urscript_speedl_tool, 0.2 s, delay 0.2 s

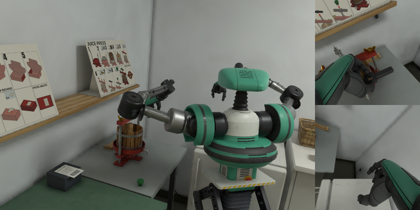R 410 407 1650, 0 100 0, -61 0 79, 41, tips 15 8 124, 15 85 125, 7 44 74, -10 40 66, -22 39 60. L 12 488 1511, 13 95 30, 92 0 -40, 16, tips 15 -25 124, 16 -66 125, 6 -45 63, -10 -42 56, -22 -42 51. Base. Camera 775, 2 28 96, 100 -7 0

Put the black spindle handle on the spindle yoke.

speedl(in_tool([0.000, 0.000, 0.000, 0.00, 0.00, 0.00]), a=5) # right
rq_move(147) # right
set_thumb([0.000, 0.000, 0.000]) # right
set_index([0.000, 0.000, 0.000]) # right
set_middle([0.000, 0.000, 0.000]) # right
set_ring([0.000, 0.000, 0.000]) # right
set_little([0.000, 0.000, 0.000]) # right
speedl(in_tool([-0.018, -0.131, -0.209, 0.01, -0.01, -0.01]), a=5) # left
rq_move(254) # left
set_thumb([0.000, 0.000, 0.000]) # left
set_index([0.000, 0.000, 0.000]) # left
set_middle([0.000, 0.000, 0.000]) # left
set_ring([0.000, 0.000, 0.000]) # left
set_little([0.000, 0.000, 0.000]) # left
set_base([0.000, 0.000, 0.00])
